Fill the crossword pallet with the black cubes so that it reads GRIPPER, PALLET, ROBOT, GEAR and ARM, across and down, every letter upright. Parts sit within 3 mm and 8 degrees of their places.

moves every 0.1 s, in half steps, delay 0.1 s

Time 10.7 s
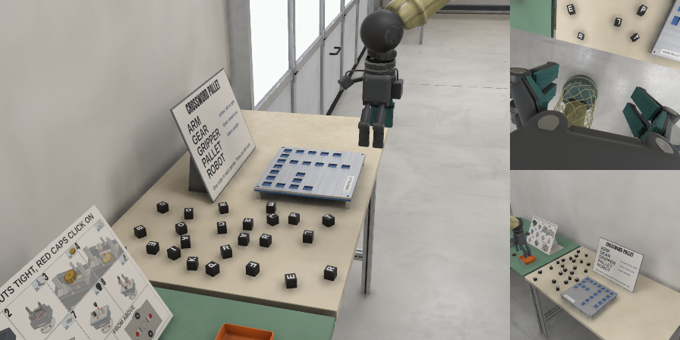C525 R562622544500600500538500593112e666512576

hold
B505500503
B516500511
B530501521
R491506500 B543501529
B551501533
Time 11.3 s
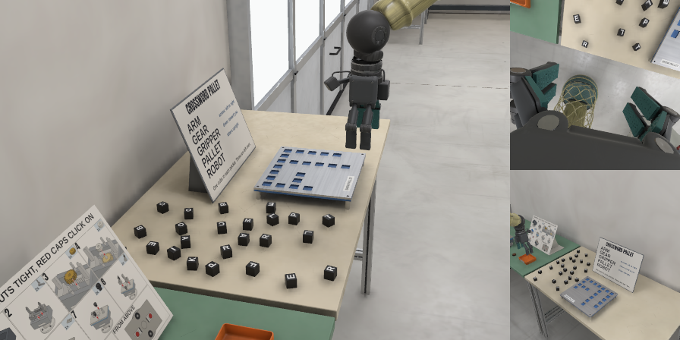C525 R551622540500600500533500594112e656512577

B553502535
R501498498 B550502534
B543501527
B531501519
B516500510
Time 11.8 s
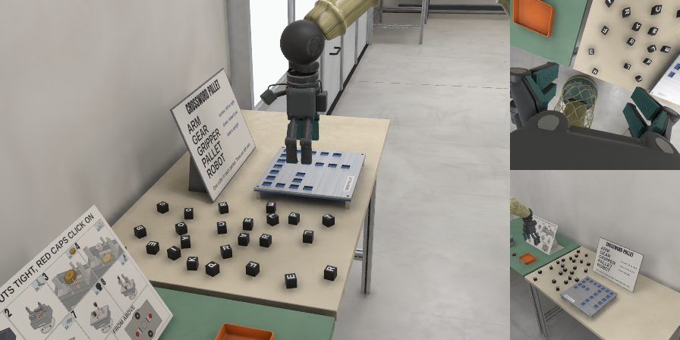C525 R518623529500600501522499597112e619512577

R509494500 B510500497
B517500483
B530499469
R490508506 B541498456
R494506506 B550498447
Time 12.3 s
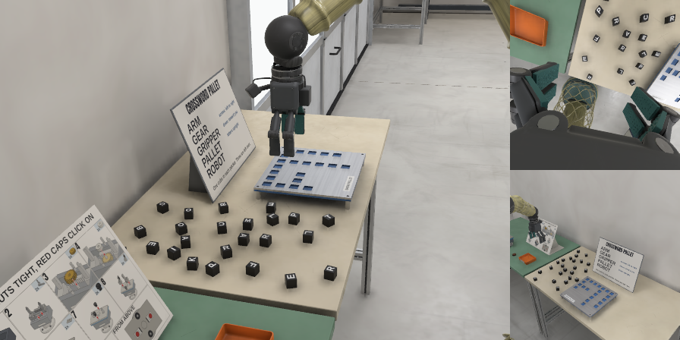C525 R511622541500600501528499596112e611512582

R505498503 B556497442
R502498501 B557497440
B555497443
B550497449
B540498459
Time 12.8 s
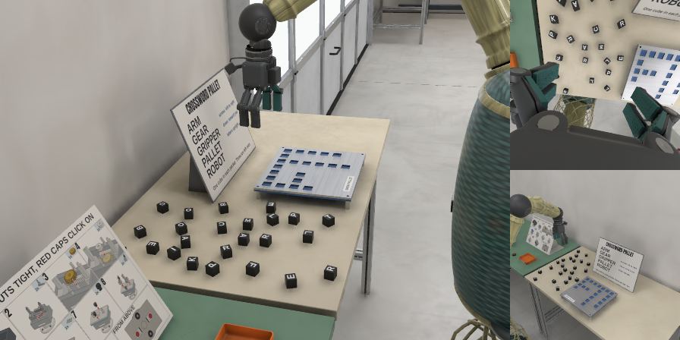C525 R499623586500600500548500588112e606512603

R505496496 B528499473
B515499486
R500496491
hold
hold
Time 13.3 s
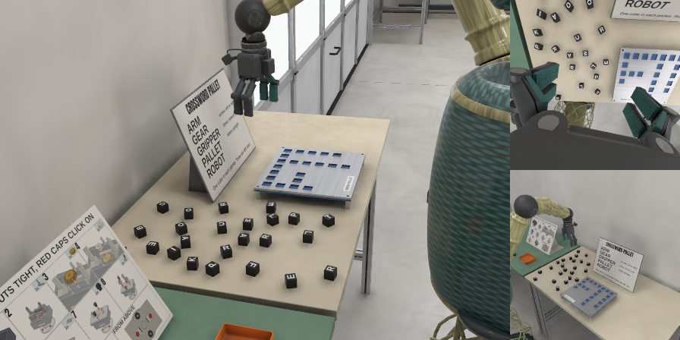C525 R497622600500600500554500584112e605512613

R499502502
hold
hold
hold
hold
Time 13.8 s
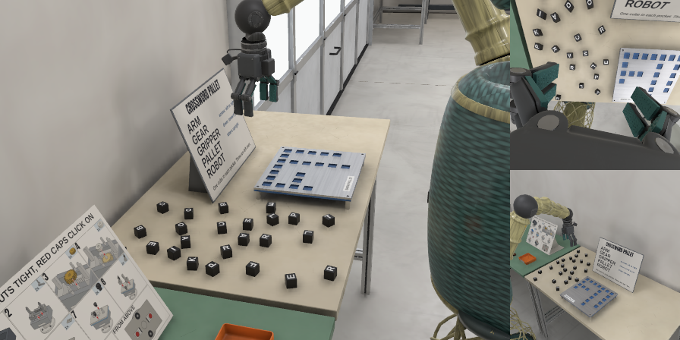C525 R497622600500600500554500584112e605512612

hold
R494506499500502500460 B500500500
R484518496502504501460
R458548493503506504460
R430580490502510505460
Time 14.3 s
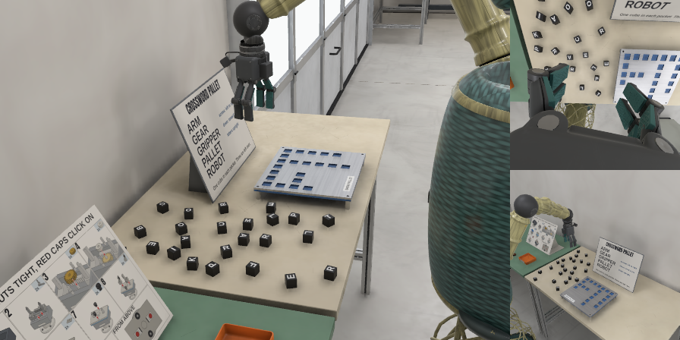C525 R495625600500600501556499583078e603513611

R403612487503512506473e383552476
R386632484503512506500e363572472
R377638489503512506500e358586469
R377630498505512507500e366598471
R379610515503508506500
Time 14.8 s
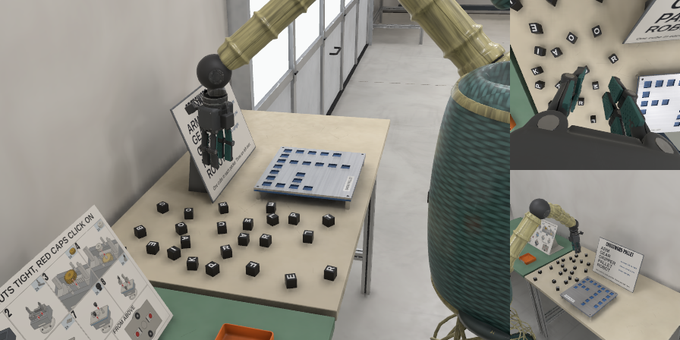C525 R467657597496600504564499577042e571528605

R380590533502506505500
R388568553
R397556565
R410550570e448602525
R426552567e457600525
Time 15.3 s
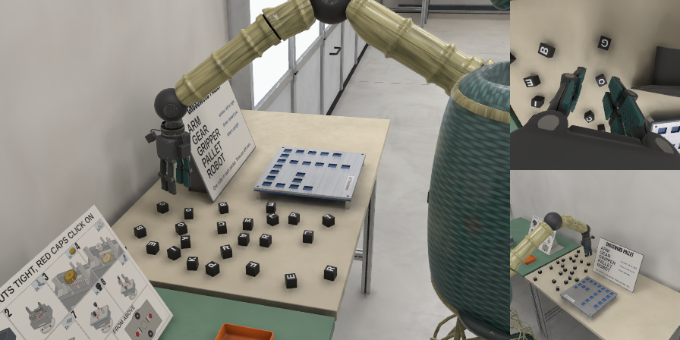C525 R437678608495600505567500574042e546558605

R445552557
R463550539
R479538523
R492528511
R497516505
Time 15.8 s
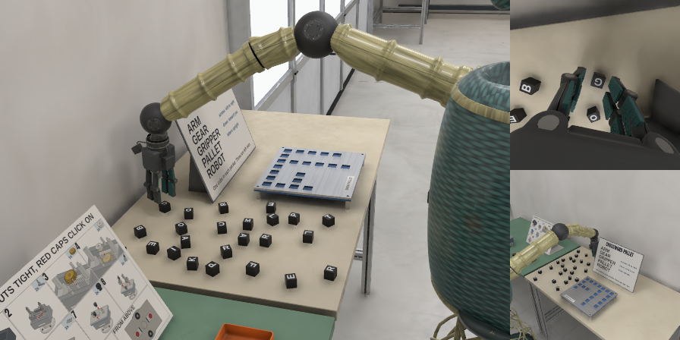C525 R426691619494600505567500574042e537579608

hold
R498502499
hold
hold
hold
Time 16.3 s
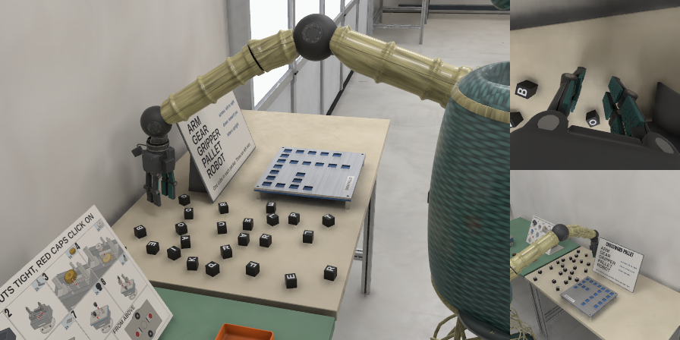C525 R425693620494600506567500574042e536581608

R501494498
R504490497500502500500
R509490491502510501500
R519492481504522502500
R536494463505544503500
R555498448505564503500e506428438
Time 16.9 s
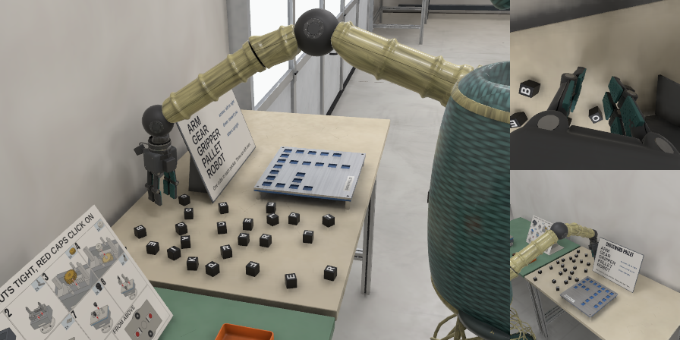C525 R427691618493600507573500569042e537576606

R573498444507574504500e508420421
R579498458508578502500e507428411
R552500512509578500500e496468435
R518500568510578498500e484514471
R492504591508578498500e480544512
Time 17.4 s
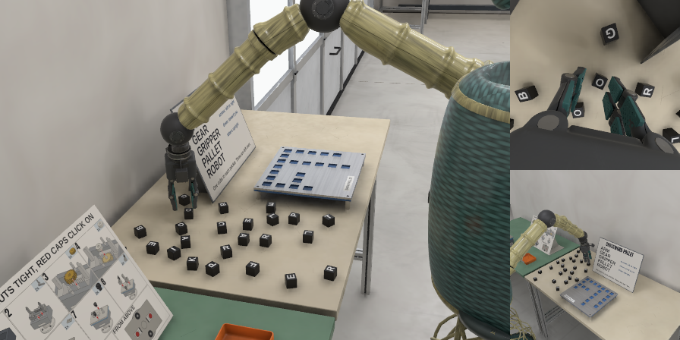C525 R444690609498598518600501508042e539559587

R482506585507576495500e473566524
R482504568507574495500e469570511
R484502546509570496500e470566497
R490502527507552495500e480550499
R497504514502532496500e492532514
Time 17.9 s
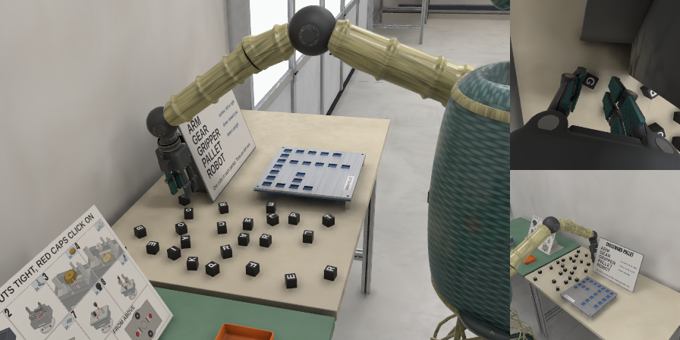C525 R440691628515597521581500441042e532574588

R501502507501516498500e500516518
hold
Re504500509
hold
hold
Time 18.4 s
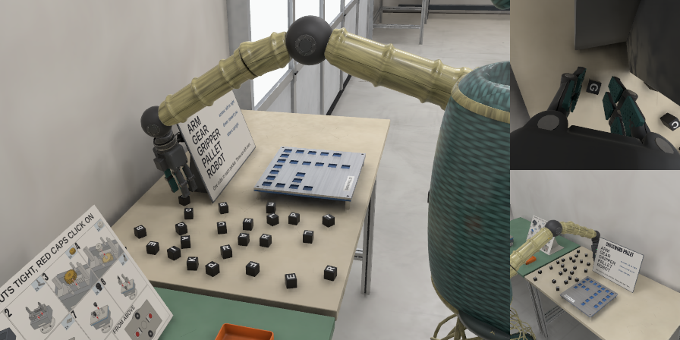C525 R440691630520596519571500429042e531579592

hold
R498502495
R496508491
R498514492
R499518497
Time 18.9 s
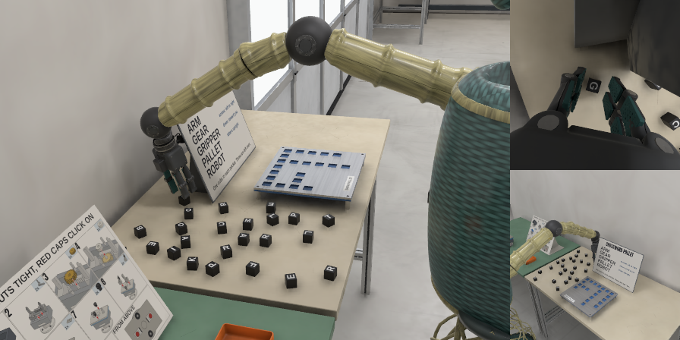C525 R439692629520596519571499429042e531580592

R500520500
R500518500
R500514500
R500508500
hold
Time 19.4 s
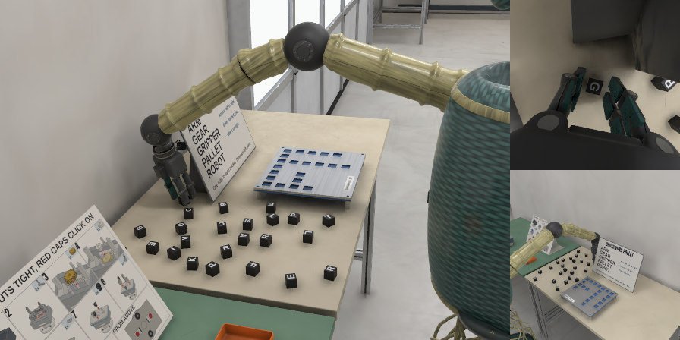C525 R439697629520596519571499429042e530583592

hold
R501500498502500501460
R501500498500500500460
R500498500500500500460
hold
